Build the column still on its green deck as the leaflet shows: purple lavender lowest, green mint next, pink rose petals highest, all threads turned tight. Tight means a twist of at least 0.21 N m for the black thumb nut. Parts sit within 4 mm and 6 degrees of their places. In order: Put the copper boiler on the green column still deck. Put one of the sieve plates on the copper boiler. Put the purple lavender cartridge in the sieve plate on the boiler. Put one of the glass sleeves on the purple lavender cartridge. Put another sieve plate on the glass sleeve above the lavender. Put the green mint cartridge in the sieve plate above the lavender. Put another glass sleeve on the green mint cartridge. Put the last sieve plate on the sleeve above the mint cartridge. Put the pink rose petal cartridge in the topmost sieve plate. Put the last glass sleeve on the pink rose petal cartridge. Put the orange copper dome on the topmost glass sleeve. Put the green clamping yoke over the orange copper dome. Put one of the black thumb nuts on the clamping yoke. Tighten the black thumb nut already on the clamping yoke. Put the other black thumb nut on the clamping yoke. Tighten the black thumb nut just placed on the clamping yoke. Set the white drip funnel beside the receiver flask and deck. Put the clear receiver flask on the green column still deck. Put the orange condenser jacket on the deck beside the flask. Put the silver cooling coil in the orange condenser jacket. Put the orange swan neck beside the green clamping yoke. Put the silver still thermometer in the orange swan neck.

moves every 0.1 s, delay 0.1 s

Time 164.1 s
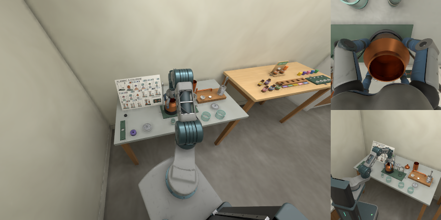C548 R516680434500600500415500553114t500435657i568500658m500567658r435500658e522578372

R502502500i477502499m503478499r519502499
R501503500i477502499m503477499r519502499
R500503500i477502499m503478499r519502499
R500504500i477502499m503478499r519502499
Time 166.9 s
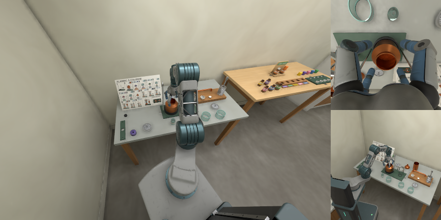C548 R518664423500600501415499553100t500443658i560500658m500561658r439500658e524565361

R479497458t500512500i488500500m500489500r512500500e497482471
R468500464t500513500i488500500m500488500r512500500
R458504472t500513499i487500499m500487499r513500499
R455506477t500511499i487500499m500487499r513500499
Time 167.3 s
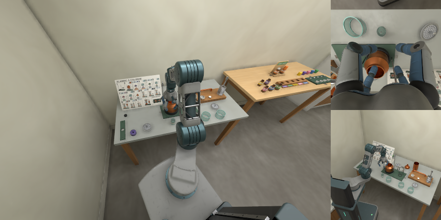C548 R505663405500600501415500553067t500460658i544500658m500546658r455500658e521556347

R454509480t500506500i488500500m500487500r512500500
R453512482t500504500i495500500m500495500r505500500
R454517482500500500500i496500500m500495500r505500500
R456520481t500503499i496500499m500496499r504500499
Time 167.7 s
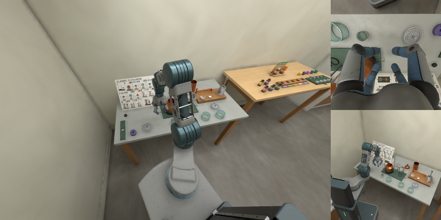C548 R488667398500600500415500553050t500467657i535500658m500536658r465500658e513556347

R458522481t500506498i490500497m500490497r510500497
R460524481t500499500i499500500m500498500r501500500
R463526481t500498501m500501501
R468525482
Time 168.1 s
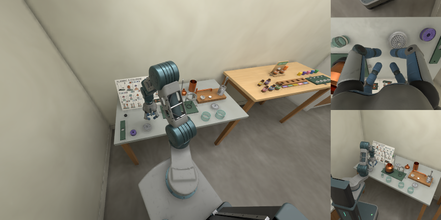C548 R470677389501600500415500553041t500470656i529500656m500530656r470500656e499559348

R476522486
R485517491
R493510496
hold
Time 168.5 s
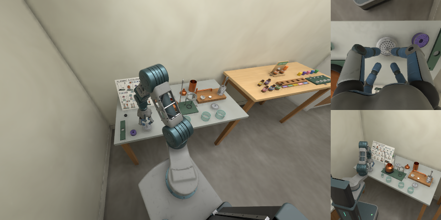C548 R461686384500600500415500553046t500468657i532500657m500532658r468500657e489563350

hold
hold
hold
R500513499t500505500i496500500m500495500r505500500
R499526497
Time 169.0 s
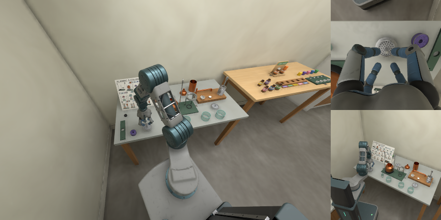C548 R461687384500600500415500553045t500468657i532500657m500532658r468500657e488564350

R499530498t500505500i496500500m500495500r505500500
R500525499t500502499i496500499m500496499r504500499
R501514499t500508497i488500496m500488495r512500496
Rt500502499i497500499m500496499r503500499
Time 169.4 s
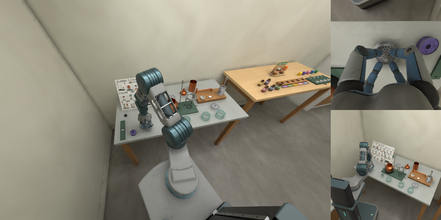C548 R461698383500600500415500553034t500474657i527500657m500526657r474500657e484570355

R500500500t500505498i494500497m500493497r507500497
Rt500496502i505500502m500506502r494500502
Rt500501502i500500502m500500502r500500502
Ri501500503
